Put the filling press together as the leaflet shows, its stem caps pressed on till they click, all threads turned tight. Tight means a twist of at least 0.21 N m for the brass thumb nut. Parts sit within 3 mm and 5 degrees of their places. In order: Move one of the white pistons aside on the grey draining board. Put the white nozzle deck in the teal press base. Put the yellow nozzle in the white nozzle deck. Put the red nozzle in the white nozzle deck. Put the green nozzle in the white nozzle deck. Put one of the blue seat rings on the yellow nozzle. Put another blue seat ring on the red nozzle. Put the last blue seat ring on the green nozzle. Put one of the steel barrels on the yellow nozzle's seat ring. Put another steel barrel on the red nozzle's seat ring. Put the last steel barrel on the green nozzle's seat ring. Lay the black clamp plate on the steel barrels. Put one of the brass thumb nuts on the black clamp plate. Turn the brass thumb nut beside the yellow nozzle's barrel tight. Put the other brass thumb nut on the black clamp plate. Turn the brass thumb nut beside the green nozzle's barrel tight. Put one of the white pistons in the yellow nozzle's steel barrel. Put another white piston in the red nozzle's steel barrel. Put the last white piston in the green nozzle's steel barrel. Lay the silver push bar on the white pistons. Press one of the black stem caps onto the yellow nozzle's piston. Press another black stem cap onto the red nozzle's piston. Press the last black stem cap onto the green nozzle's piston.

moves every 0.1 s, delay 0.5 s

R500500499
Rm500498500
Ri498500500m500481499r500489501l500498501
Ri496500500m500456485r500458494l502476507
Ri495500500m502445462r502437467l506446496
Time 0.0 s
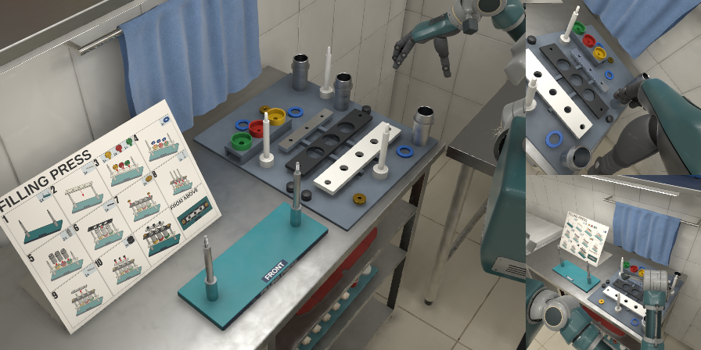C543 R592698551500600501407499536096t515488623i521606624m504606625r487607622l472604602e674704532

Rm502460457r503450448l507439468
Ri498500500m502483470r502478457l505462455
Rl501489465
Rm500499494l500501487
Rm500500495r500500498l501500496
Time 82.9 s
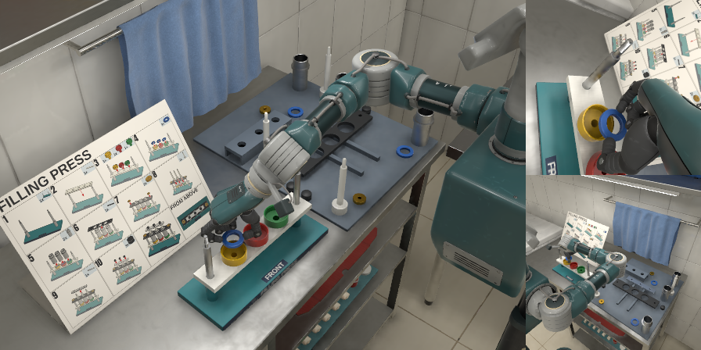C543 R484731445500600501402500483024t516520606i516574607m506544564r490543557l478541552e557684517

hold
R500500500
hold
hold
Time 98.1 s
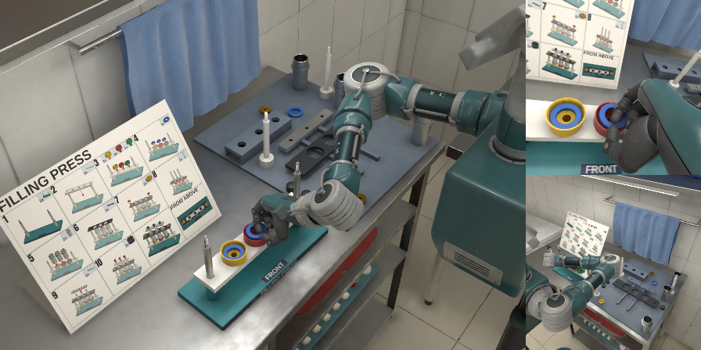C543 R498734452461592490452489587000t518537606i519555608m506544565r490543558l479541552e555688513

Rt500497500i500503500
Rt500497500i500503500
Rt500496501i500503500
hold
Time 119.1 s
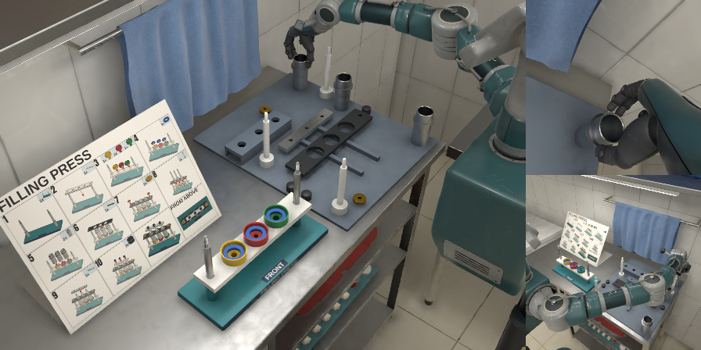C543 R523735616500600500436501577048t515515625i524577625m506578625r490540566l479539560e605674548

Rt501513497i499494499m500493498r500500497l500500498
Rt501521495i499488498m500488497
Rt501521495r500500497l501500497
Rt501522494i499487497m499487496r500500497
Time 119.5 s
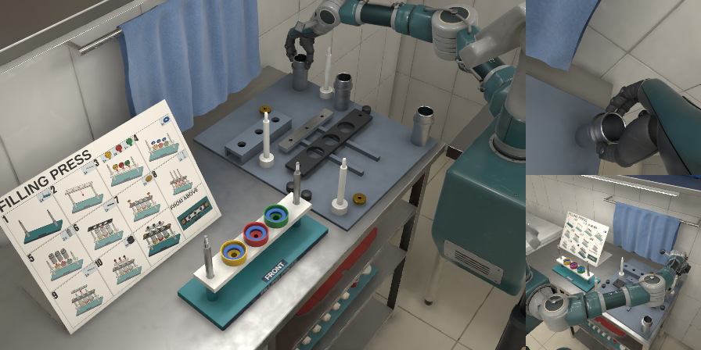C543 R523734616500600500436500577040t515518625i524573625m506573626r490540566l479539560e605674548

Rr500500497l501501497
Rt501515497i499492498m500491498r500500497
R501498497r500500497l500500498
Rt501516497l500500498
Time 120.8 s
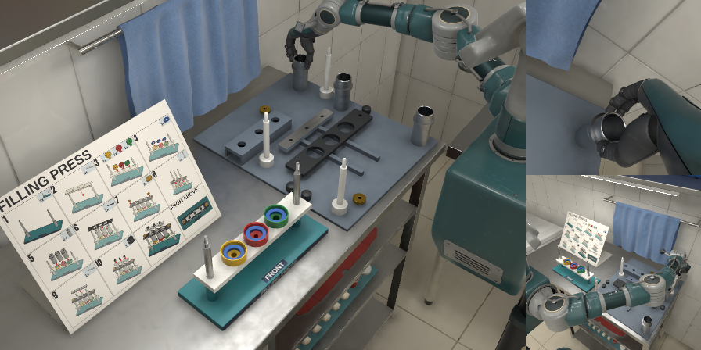C543 R523734616500600500436500577037t515520624i524571625m507572625r490541557l479541552e605674548

R473475458500498500500t502524494m500488496e494483496
R473479455500498500500
R473481454500498500500
R474482452500497500500
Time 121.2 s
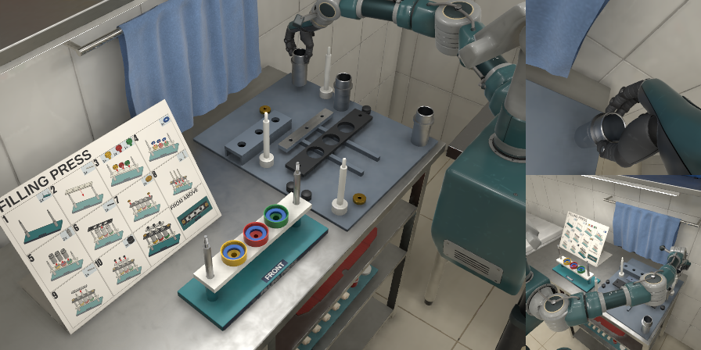C543 R521726612500600500436500577037t515520624i524571625m506572625r490543556l478542551e606667548

R474483452500496500500e488488494
R476484451500496500500e487486493
R477483451500497500500e485488493
R478484450500497500500e485489492
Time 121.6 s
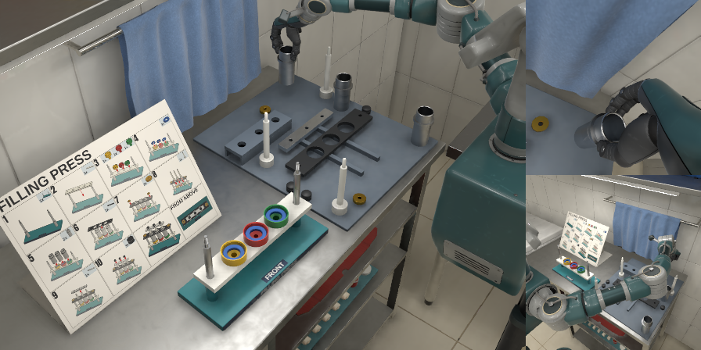C543 R511717598500600500434500575036t515520624i524571625m506572625r490543556l478542551e605662547

R479485449499496500500e484488491
R480487448499496500500
R481487448500496500500
R482489447500496500500
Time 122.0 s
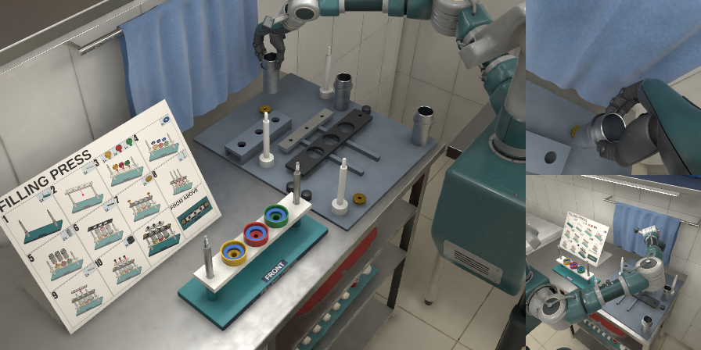C543 R501710578500600500431500572036t515520624i524571625m506572625r490543556l478542551e601656545

R484490447500496500500e482490488
R486492446500496500500e482491488
R488494445500496500500e482491487
R489496444500496500500e481492486
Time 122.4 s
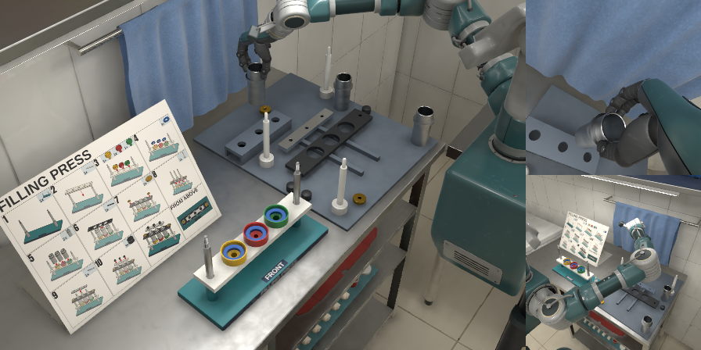C543 R492704554500600500427500568036t515520624i524571625m506572625r490543556l478542551e593650540

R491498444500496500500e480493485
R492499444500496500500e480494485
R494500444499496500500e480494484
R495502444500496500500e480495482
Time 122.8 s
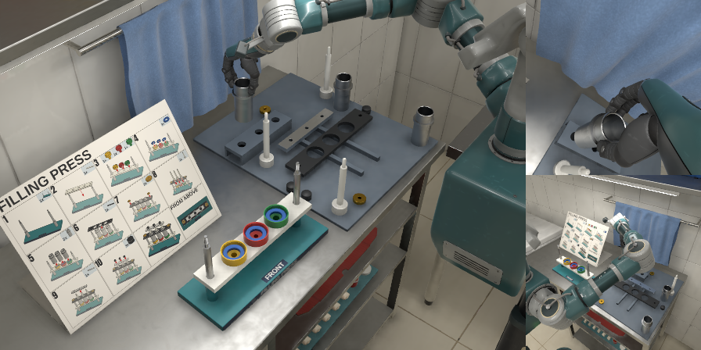C543 R486701532500600500423500564036t515520624i523571625m506572625r490543556l478542551e586645535

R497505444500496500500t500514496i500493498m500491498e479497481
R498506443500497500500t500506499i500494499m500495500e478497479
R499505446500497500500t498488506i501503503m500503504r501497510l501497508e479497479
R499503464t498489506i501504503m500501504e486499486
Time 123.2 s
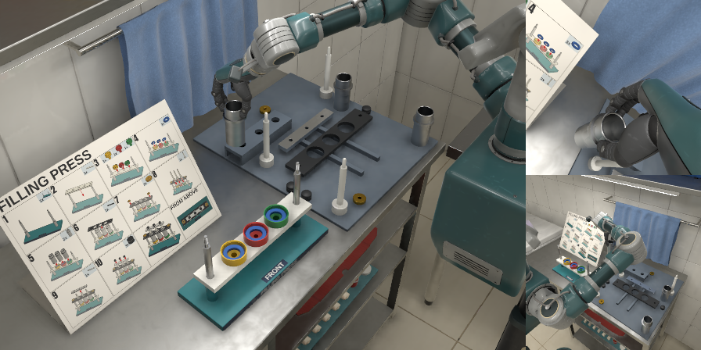C543 R483701512500600500420500560036t515520624i523571625m506572625r490543556l478542551e580643530

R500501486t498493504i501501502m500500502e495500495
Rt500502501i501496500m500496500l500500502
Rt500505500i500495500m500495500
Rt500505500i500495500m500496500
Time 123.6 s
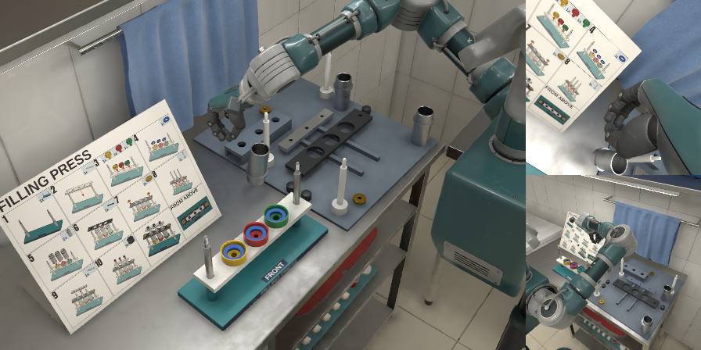C543 R482703486500600500417500555000t517545619i522557623m506558622r490543556l478542551e569640519

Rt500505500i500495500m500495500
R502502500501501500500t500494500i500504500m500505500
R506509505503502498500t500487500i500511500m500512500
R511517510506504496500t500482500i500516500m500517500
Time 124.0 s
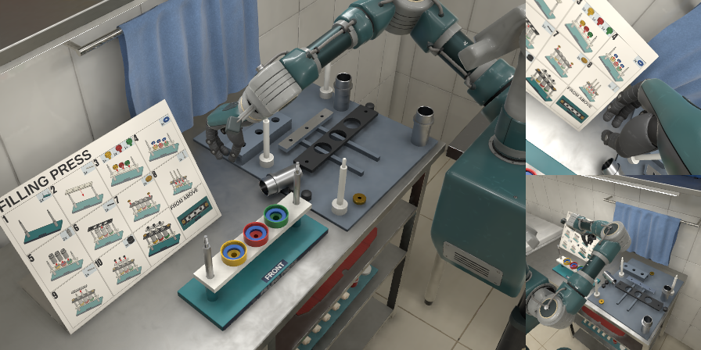C543 R482703480500600500416500554007t515536624i524559625m506558625r491540566l479539559e568640518

R515523513509506493500t500482500i500518500m500517500
R516525515511507491500t500482500i500518500m500517500
R514525515512508490500t500487500i500513500m500513500
R513524515513509490500t500492500e485504485
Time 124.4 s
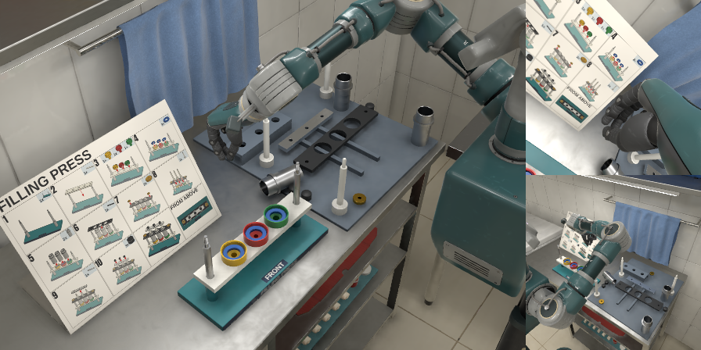C543 R482704480500600500416500554000t515540624i524555626m506555625r491540566l479539559e568640518

R512523514513509489500
R511522513512509489500e483517489
R510523513511509488500e482531495
R510525515511509488500e483538498
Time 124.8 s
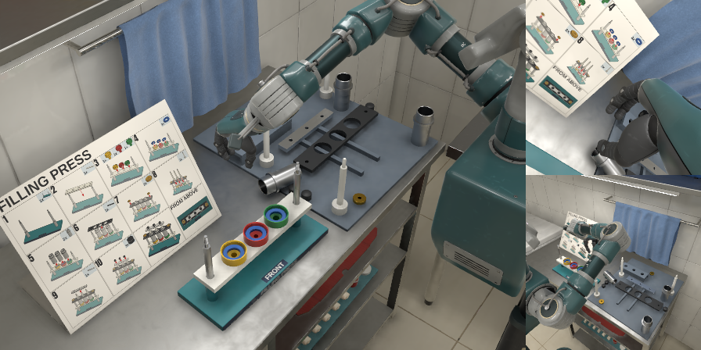C543 R487712486509599512420500561044t515518625i524577626m506576625r491540566l479539559e566641517

R510526515511508488500e485541498
R510527515510508488500e486544497
R510530515509508487500e488546496
R509531514509507488500e490545494
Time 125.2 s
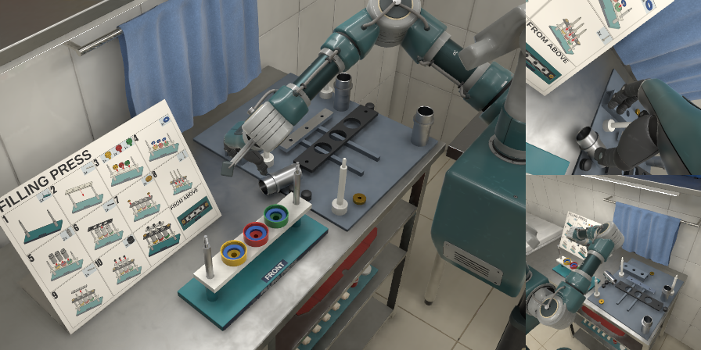C543 R493722494526593527429500570058t515510625i524583626m506584625r491540566l479539559e560645511

R506529510507506491500e493540494
R504522505504504495500
R502511502502502498500
R501503500501500499500e500506499
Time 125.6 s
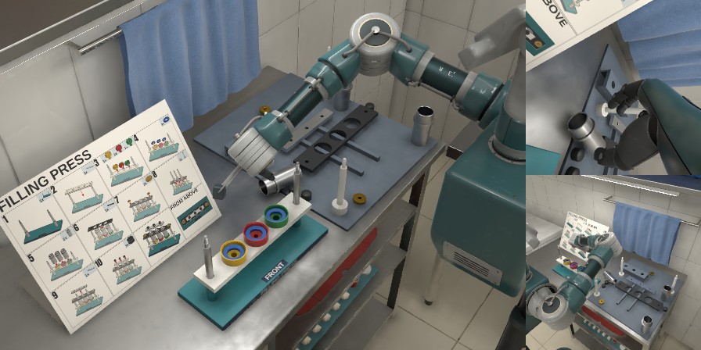C543 R498734502548580536439500580059t515510625i524583626m506584625r491540566l479539559e553666510

Re500506500
hold
hold
R502501503495500499500e504505507
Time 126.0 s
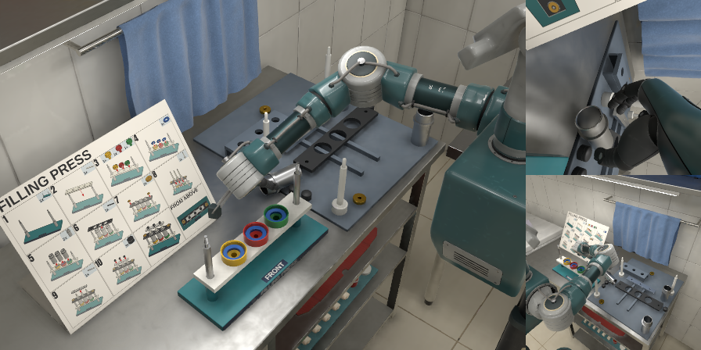C543 R500744506559571538446500584059t515510625i524583626m506584625r491540566l479539559e551677508

R504504508490500497500
R506506511488500496500
R507507510490500496500
R508509507494500497500
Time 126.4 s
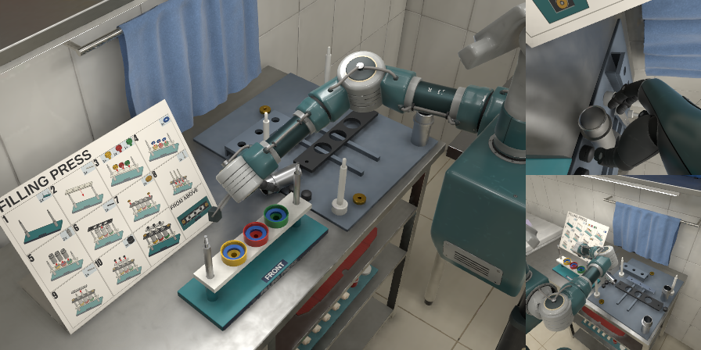C543 R500745506560571538446500584059t515510625i524583626m506584625r491540566l479539559e551679508

R509511504
R510511502
R509509502
R506505501
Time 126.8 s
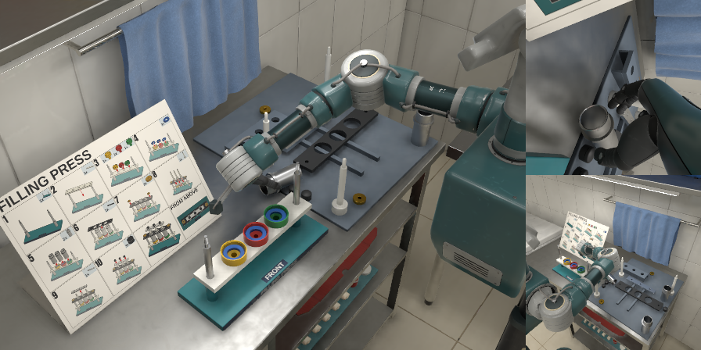C543 R501746509562572531446511583059t515510625i524583626m506584625r491540566l479539559e554680513

hold
hold
Rt500505500i500498500m500497500
Rt500507500i500495500m500495500
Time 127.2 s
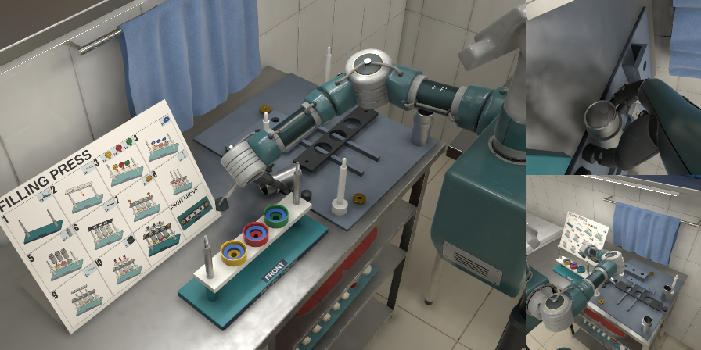C543 R506751511564572527446517583059t515510625i524583626m506584625r491540566l479539559e557683517

Rm500495500
Rt500505500i500495500m500495500
Rt500504500i501495500m500495500
Rt500504500i501495500m500495500
Rt500504500i500495500m500495500
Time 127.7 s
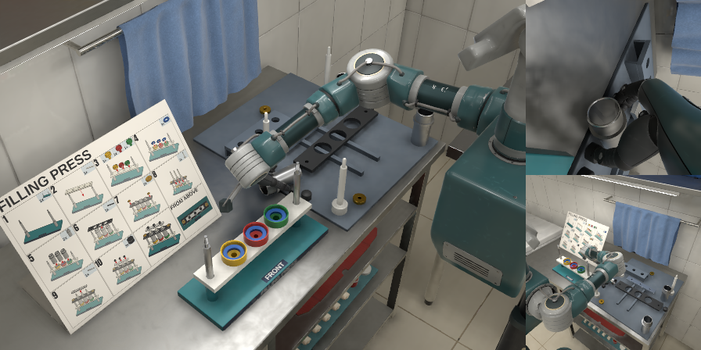C543 R506752511564572527446517583057t515511625i523583626m506583625r491540566l479539559e557683517

Rt500501500i500494500m500501500
Rt500507498i500497499m500497499
Rt501521495i499491498m500490497r500500498l500500498
Rt503533489i498485496m500484495r500500497l501500497
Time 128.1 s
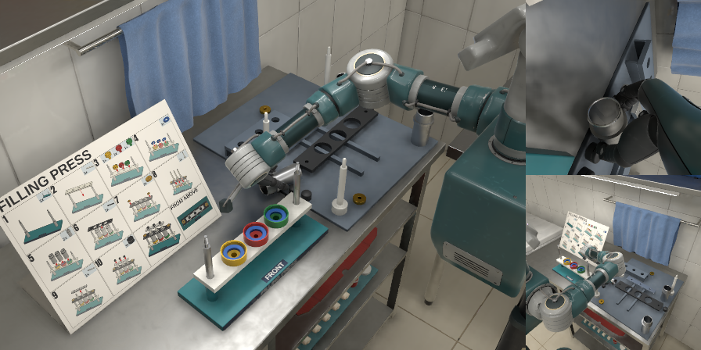C543 R506752512564572527446517583044t515518625i523577626m506577625r491540566l479539559e557683517

Rt503531490
Rt502523494i499489498m500488497r500500497l501501497
Rr500500497
Rl500500498
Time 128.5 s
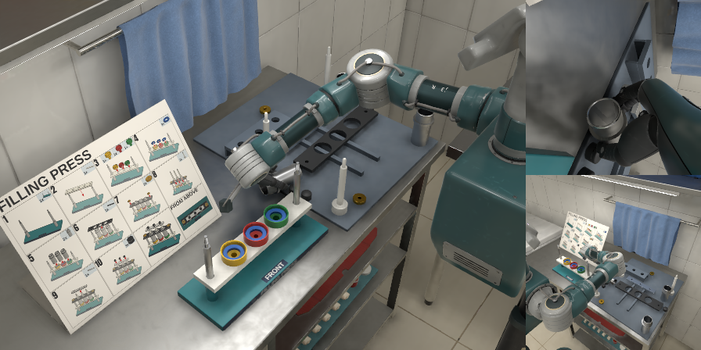C543 R506752512564572527446517583040t515519625i524573626m506575625r491540566l479539559e557683517

Rr499500497l500500498
hold
Rr500501497l500501498
hold
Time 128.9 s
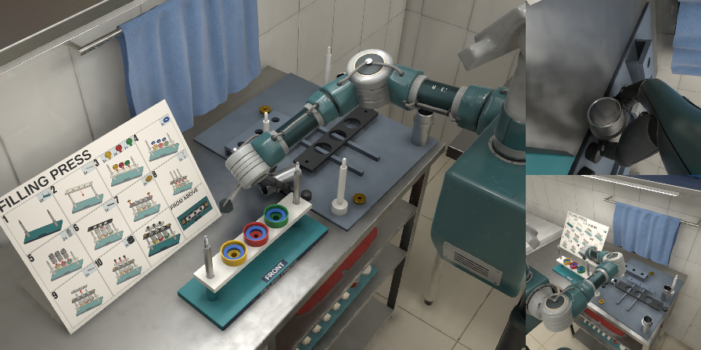C543 R507752511564572527446517583037t515522624i524573625m506574625r491540562l479540555e557683517

hold
Rr499501499l500501499
hold
R500500500
Rr500502499
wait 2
R499492499
R498484498
R497479498500500501500t502525493i498488497m499487496
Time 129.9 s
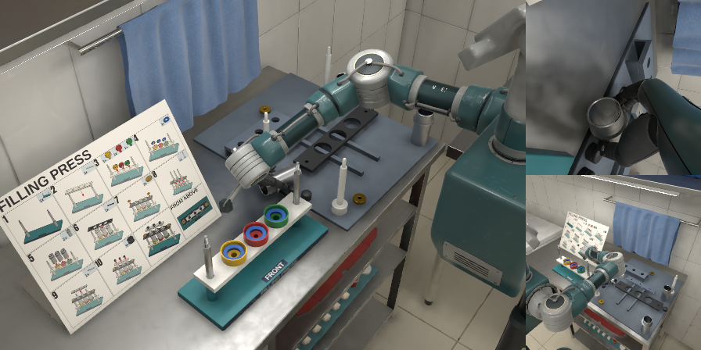C543 R506752512564572527446517583037t515521624i524573625m507574625r490543556l478542551e557683517

R495477499499500502500t502528491i498486497m499486495
R484476501497500506500t502532489i498484496m499484494
R472476502495501510500t502533488m499484494e496487496
R464476499494501513500e495486493
R463475494493501516500t502533489
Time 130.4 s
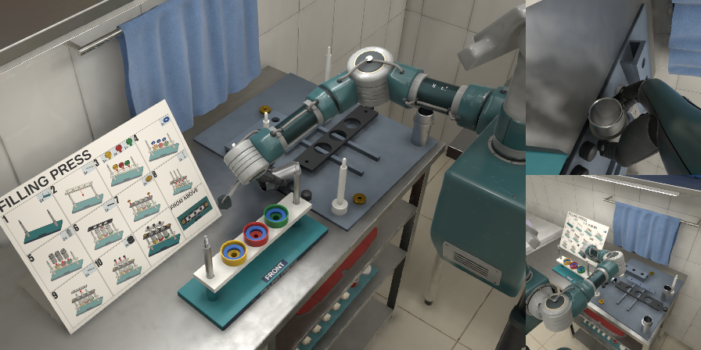C543 R506747511564572527446517582037t516522624i524573625m507574625r490543556l478542551e557681518

R468475488492500517500
R475475482491500518500
R484476477491500518500
R490477474491500517500
